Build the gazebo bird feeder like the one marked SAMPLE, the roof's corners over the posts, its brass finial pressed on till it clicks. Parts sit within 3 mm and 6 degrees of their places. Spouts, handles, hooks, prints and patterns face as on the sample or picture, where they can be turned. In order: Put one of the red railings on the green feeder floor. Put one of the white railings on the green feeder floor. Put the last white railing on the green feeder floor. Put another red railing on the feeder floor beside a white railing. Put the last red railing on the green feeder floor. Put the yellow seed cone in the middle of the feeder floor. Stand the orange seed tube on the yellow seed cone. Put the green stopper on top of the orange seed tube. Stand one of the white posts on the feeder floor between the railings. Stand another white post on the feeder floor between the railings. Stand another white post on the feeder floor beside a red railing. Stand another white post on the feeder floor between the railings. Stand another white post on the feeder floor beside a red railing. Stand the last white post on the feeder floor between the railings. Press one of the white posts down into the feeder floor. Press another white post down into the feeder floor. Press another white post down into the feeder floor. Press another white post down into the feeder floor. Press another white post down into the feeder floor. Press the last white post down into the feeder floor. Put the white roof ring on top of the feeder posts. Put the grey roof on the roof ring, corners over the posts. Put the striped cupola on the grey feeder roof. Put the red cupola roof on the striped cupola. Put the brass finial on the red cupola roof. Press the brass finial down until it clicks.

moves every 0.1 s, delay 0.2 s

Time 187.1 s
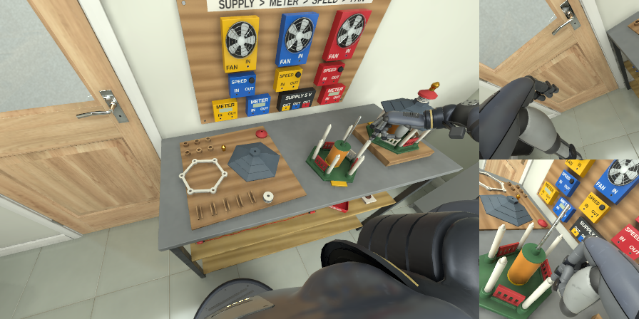C550 R622609369470595511424469557000t521544580i517547624m506544575r490540566l478539559e626558283 L383571282500600500540500408096t515512623i521394624m504394625r487393622l472396602e366549188

R502516500
R502513499
R503507499i500503501
R503500499
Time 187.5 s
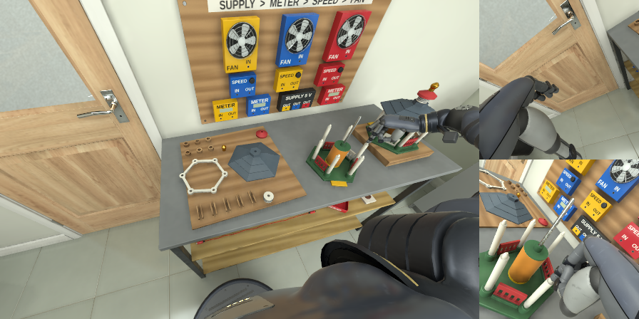C549 R622613370469594512424468557000t521544580i517546624m506544575r490540566l478539559e626557286 L384571282500600500540500408096t515512623i521394624m504394625r487393622l472396602e367549189

R502500499
Ri499502501
R500500499
hold
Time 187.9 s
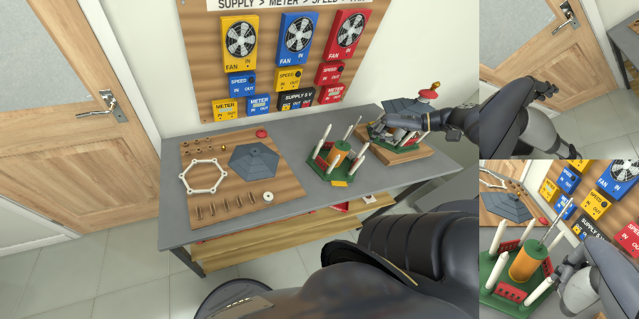C550 R622612369470595511424469557000t521544580i518548625m506544575r490540566l478539559e626558283 L383570282500600500539500408096t515512623i521394624m504394625r487393622l472396602e366549188

R500500501
R499493503
R496485508
R490483520i500499500
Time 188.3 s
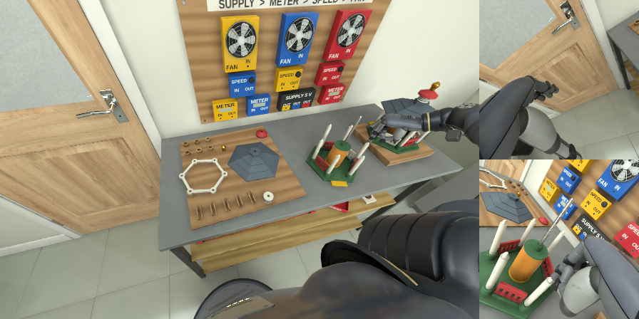C550 R622612369470595511424469557000t521544580i517549625m506544575r490540566l478539559e626558284 L383570282500600500539500408096t515512623i521394624m504394625r487393622l472396602e366549188

R484484532
R482489538500499499500
R483495537
R488502526
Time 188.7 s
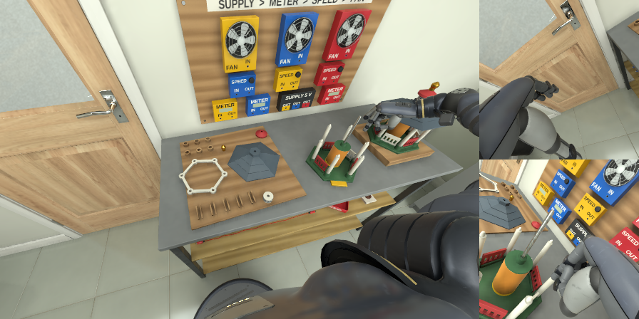C550 R618605380470595511424469557000t521544580i517548625m506544575r490540566l478539559e624554291 L383570282500600500540500408096t515512623i521394624m504394625r487393622l472396602e366549188

R494509513
R499511503
R501511498
R501513498
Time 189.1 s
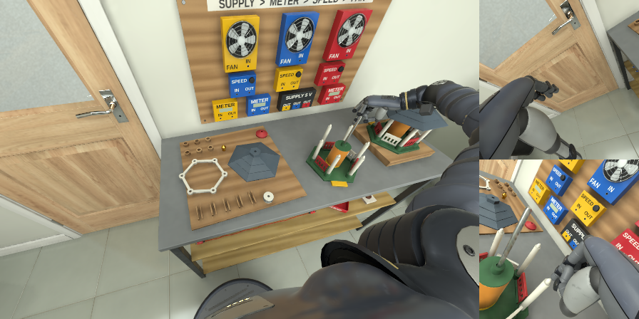C550 R613607389471595510423470557000t521544580i517548624m506544575r490540566l478539559e617552304 L383571282500600500539500408096t515512623i521394624m504394625r487393622l472396602e366549188

R500517499
R500520500500500500500
R501520501
R502515501
